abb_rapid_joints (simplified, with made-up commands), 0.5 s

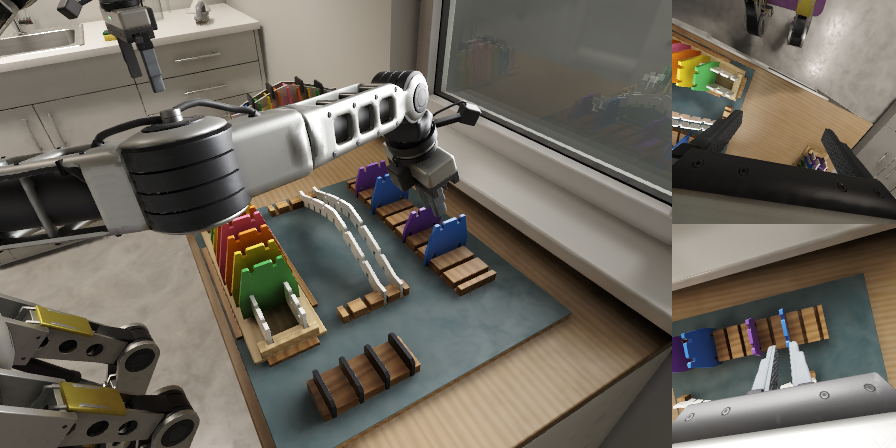R joints 103 46 -111 59 -86 64 27, 627 -405 142, 36 -8 -93, -22 -97 0, 16. L joints 120 32 -93 101 -62 98 -110, 391 104 294, 0 0 -100, 0 100 0, 110. Torso joints 347. Base. Camera 179 -728 528, 48 63 -61, 77 -64 -5
T_ROB_R: MoveAbsJ [102.5,46.1,-111.4,59.5,-85.9,64.0,26.6], v10, fine, tool0;
T_ROB_R: g_MoveTo 16.4;
T_ROB_L: MoveAbsJ [120.1,32.3,-92.6,100.9,-62.3,98.3,-109.8], v10, fine, tool0;
T_ROB_L: g_MoveTo 110.0;
Set_torso [347.3];
Set_base [0.0,0.0,0.0];

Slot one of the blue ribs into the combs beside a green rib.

T_ROB_R: MoveAbsJ [96.1,37.1,-108.3,39.8,-81.4,63.2,15.8], v200, fine, tool0;
T_ROB_L: MoveAbsJ [120.1,32.3,-92.6,100.9,-62.3,98.3,-109.9], v10, fine, tool0;
Set_base [-0.1,0.1,0.0];
